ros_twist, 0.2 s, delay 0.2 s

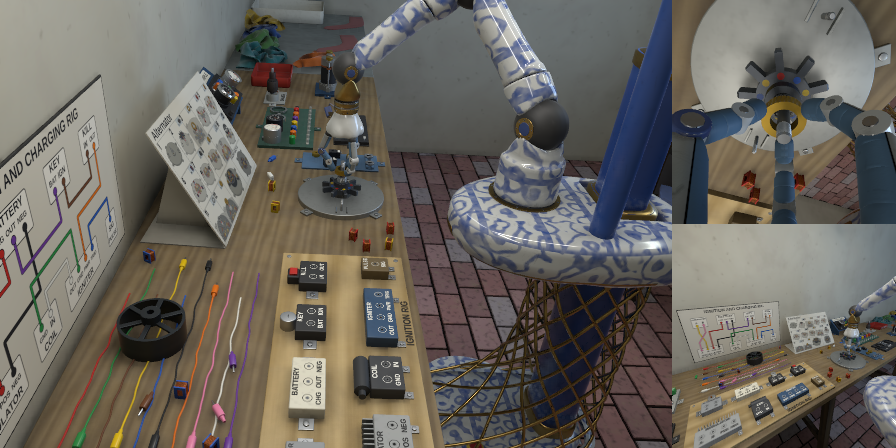R 468 -173 91, -1 -1 -100, -100 5 1, 34, tips 0 -25 146, 22 13 146, -21 12 146. Base. Camera 533 1188 743, -4 -86 -52, -100 1 5

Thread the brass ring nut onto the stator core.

twist: {linear: {x: 0.000, y: 0.002, z: -0.013}, angular: {x: 0.00, y: 0.00, z: 0.00}}
gripper: {position: 0.019}
thumb: {thumb_x: 0.000, thumb_y: 0.000, thumb_z: 0.000}
index: {index_x: 0.000, index_y: 0.000, index_z: 0.000}
middle: {middle_x: 0.000, middle_y: 0.000, middle_z: 0.000}
cmd_vel: {linear: {x: 0.000, y: 0.000}, angular: {z: 0.00}}
